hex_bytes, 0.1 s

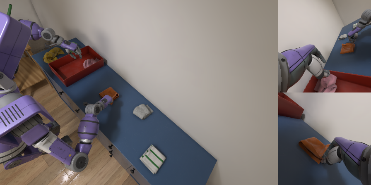R -85 968 504, 17 95 26, 51 -30 80, 0, tips 13 40 125, 17 52 126, 6 45 63, -10 43 56. L -341 797 779, 31 95 -3, -95 31 8, 18, tips 15 -24 124, 15 -70 126, 6 -43 75, -10 -40 66. Base. Camera 1000, 14 83 53, 99 -16 0

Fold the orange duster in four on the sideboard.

7F47FF7F381B808802FFF7FC7DC8147F482C815800800800800800800800800800800800800D28800800800800800800800800800800800800800800800
